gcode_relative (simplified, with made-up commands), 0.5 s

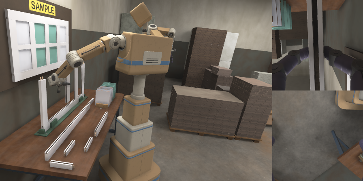R 170 -496 1228, 0 0 -100, 0 100 0, 126, tips 0 -74 146, 0 74 147. L 388 495 989, 70 -63 -34, 67 75 0, 11, tips 0 13 145, 0 -14 146. Base. Camera -1103 927 1453, 74 -60 -30, -60 -79 11

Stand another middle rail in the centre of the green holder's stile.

T2 G91 G1 X2.0 Y0.7 Z-5.4 A0.1 B-0.1 C-1.3 S0.3
